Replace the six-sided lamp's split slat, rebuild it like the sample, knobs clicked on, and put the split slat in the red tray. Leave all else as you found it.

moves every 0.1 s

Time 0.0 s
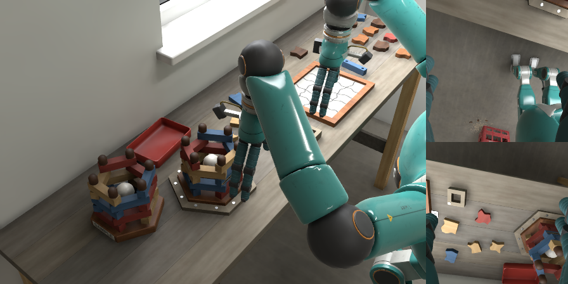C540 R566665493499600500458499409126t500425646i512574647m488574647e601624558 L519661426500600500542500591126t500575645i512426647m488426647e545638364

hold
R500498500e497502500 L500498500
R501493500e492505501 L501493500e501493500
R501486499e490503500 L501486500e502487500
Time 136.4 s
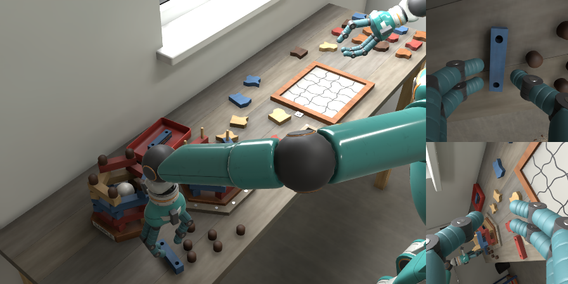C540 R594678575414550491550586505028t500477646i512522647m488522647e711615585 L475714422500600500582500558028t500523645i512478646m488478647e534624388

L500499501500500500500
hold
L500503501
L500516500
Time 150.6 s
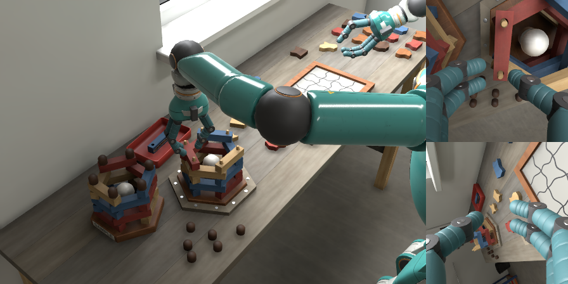C540 R594678575414550491550586505028t500477646i512522647m488522647e711615585 L486686469499600500593501536024t500521645i512480646m488480646e528619409

L501511450
L501525448500499499500
L501535454
L501545465
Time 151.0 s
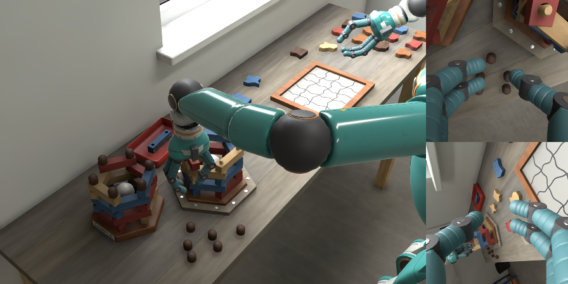C540 R594678575414550491550586505028t500477646i512522647m488522647e711615585 L486698448500600500593500537025t500522645i512479647m488480647e532619394

L501549477
L500542488
L500529496
L500515500
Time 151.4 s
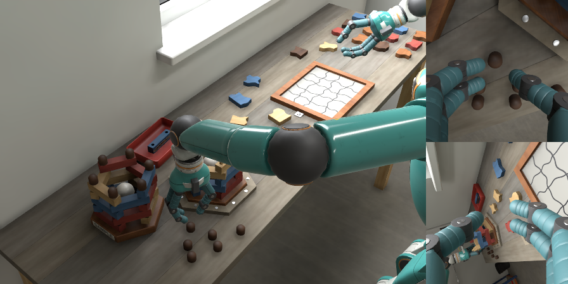C540 R594678575414550491550586505028t500477646i512522647m488522647e711615585 L487714444500600500593500537025t500522645i512479647m488480647e532624392

hold
L500500500
hold
L500502500
L500515500e497504506
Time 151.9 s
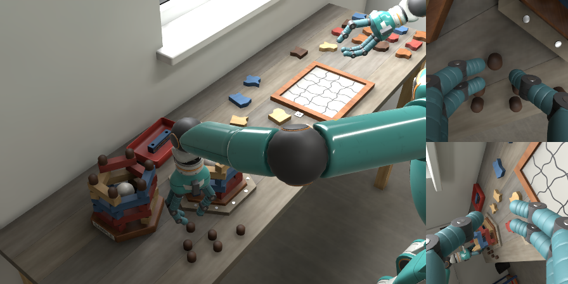C540 R594678575414550491550586505028t500477646i512522647m488522647e711615585 L487716444500600500593500537025t500522645i512479647m488480647e532625392

L501528500
L501525500t500494498i500504499m500505499
L500515500t500497500i500503500m500503500
Lt500496500i500505500m500505500
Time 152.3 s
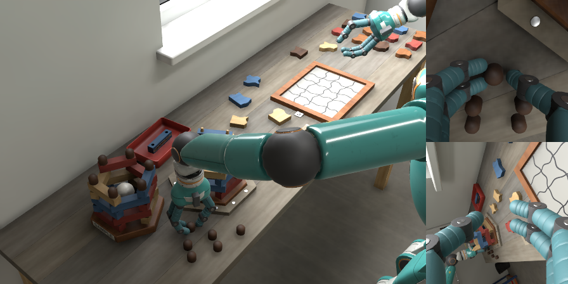C540 R594678575414550491550586505028t500477646i512522647m488522647e711615585 L487724444500600500593500538019t500518645i512482646m488482646e530628395

Lt500497501i500504500m500504500
Lt500496500i500505500m500504500
Lt500489496i500509497m500509497
Lt500478489i500517493m500517493
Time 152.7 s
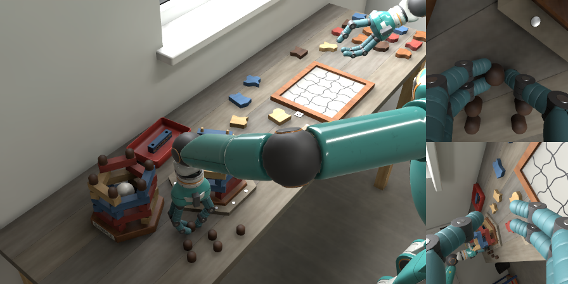C540 R594678575414550491550586505028t500477646i512522647m488522647e711615585 L487724444500600500593500538011t500514645i512486646m488487646e530628395

L500498500t500474485i500520490m500520490
L500486500t500479488i500518491m500517492
L500470501t500480490i500518492
L500454503
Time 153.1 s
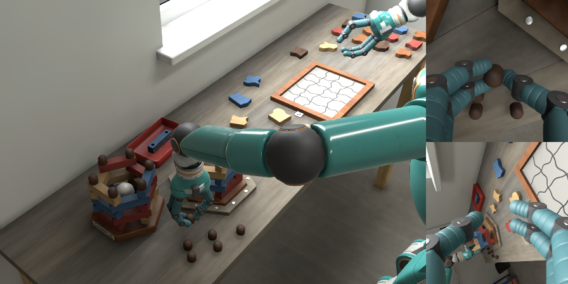C540 R594678575414550491550586505028t500477646i512522647m488522647e711615585 L487716444500600500593500537008t500512643i512487646m488488645e531626394

L502444508i500519492m500518492
L503441518
L504445528500499499500
L505457541e493491523
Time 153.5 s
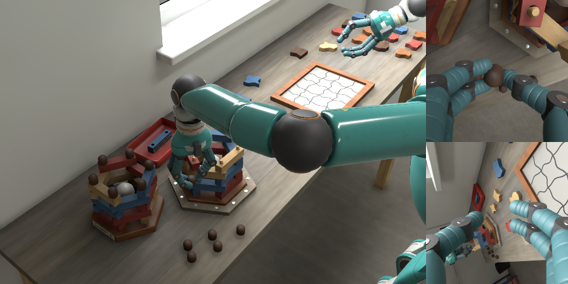C540 R594678575414550491550586505028t500477646i512522647m488522647e711615585 L488691453500600501592500538008t500512644i512487646m488488645e533618393

L506469552e489495535
L507482559t500481491i500518493m500517493
L508493562i500518492
L508499563m500516493
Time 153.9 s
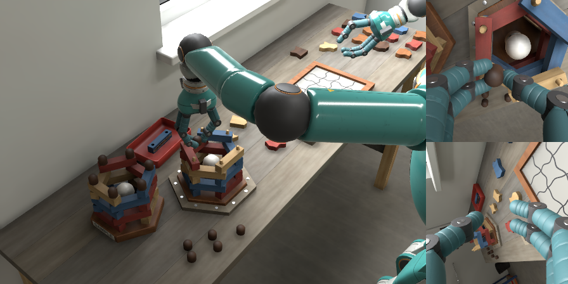C540 R594678575414550491550586505028t500477646i512522647m488522647e711615585 L491685479501600500593499538008t500513644i512487646m488488646e528618410

L508501560t500482491i500517492
L507505546t500482492i500516493m500515494
L504507530t500483492m500514494
L502505513i500515493
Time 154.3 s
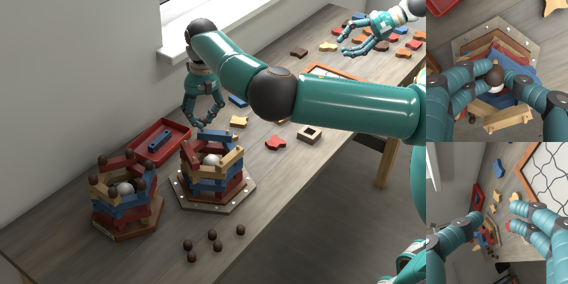C540 R594678575414550491550586505028t500477646i512522647m488522647e711615585 L493687496501600500593499538009t500513644i512487646m488488646e526622428

Lt500484493i500515494
L500500500
hold
L499501500t500484493i500514494m500513495
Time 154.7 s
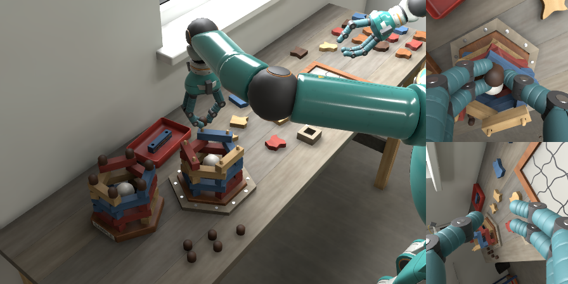C540 R594678575414550491550586505028t500477646i512522647m488522647e711615585 L493687497501600500593500538009t500513644i512487646m488488646e526622429

L499502499t500485493m500512495
L499504498i500513494
L499506498
L499506499500500501500
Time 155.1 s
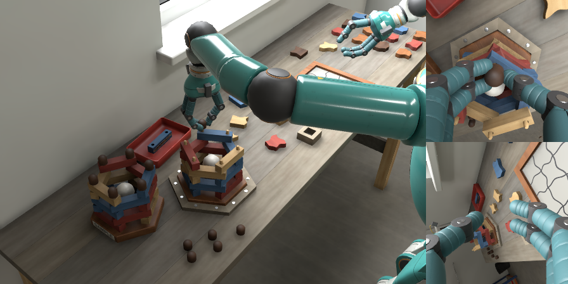C540 R594678575414550491550586505028t500477646i512522647m488522647e711615585 L493689496500600500593500538009t500513644i512487646m488488646e526623429

L500505500
L500505500
L500506500
L500506500
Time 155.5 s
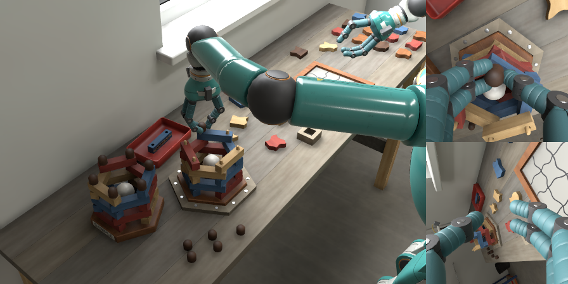C540 R594678575414550491550586505028t500477646i512522647m488522647e711615585 L493691496500600500593500538009t500513644i512487646m488488646e526623429

hold
hold
hold
Lt500488495i500511496m500510496
Lt500496499i500504499m500503499
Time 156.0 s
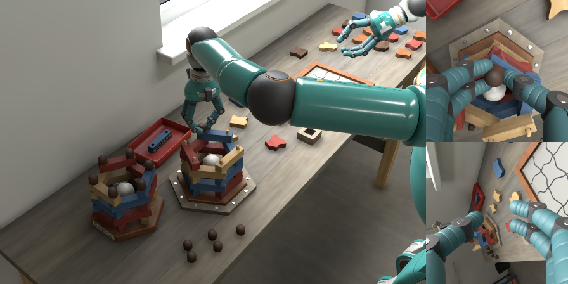C540 R594678575414550491550586505028t500477646i512522647m488522647e711615585 L493691496500600500593500538009t500513644i512487646m488488646e526624429

Lt500501500i500499500m500499500
Lt500502500i500498500m500498500
Lt500503500i500497500m500497500
Lt500504500i500496500m500496500
Lt500506500i500494500m500493500
